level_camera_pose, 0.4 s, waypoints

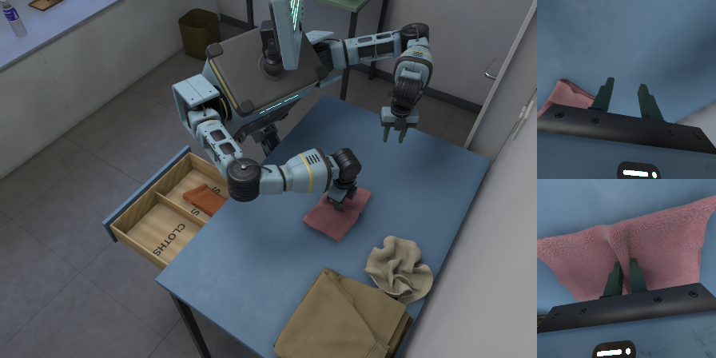R 206 1144 819, 0 100 -1, 59 1 81, 14. L 399 1031 1014, 0 100 -1, 100 0 -8, 41. Base. Camera 1962, -2 77 63, 100 3 0
R551786455500600499559501581014 L600758504500600499600500492041 B500500500

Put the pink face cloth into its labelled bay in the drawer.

R551785455499600500559501581007
